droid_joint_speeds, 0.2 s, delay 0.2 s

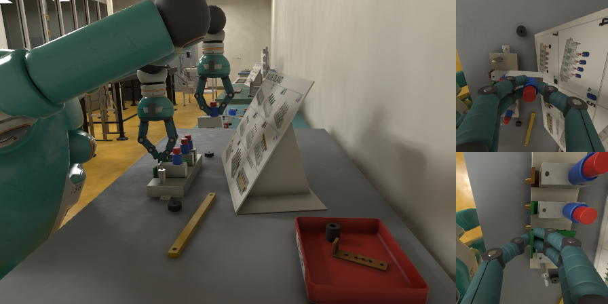R joints 137 38 -87 118 108 -76 119, 336 38 74, 2 0 -100, 97 -23 2, 0, tips 0 -9 145, 12 9 147, -12 8 147. L joints 123 59 -68 97 107 -102 -130, 497 113 169, 0 0 -100, 95 -31 0, 14, tips 0 16 145, 12 -15 146, -12 -15 146. Torso joints 389. Base. Camera 321 -855 317, 21 94 -27, 98 -22 -2

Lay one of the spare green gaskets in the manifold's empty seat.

[-0.05, -0.05, -0.04, -0.02, -0.08, 0.03, 0.00, 1.00, 0.000, 0.000, 0.000, 0.000, 0.000, 0.000, 0.000, 0.000, 0.000, 0.00, -0.01, 0.00, -0.02, 0.00, 0.00, -0.01, 1.00, 0.000, 0.000, 0.000, 0.000, 0.000, 0.000, 0.000, 0.000, 0.000, 0.000, 0.000, 0.000, 0.00]
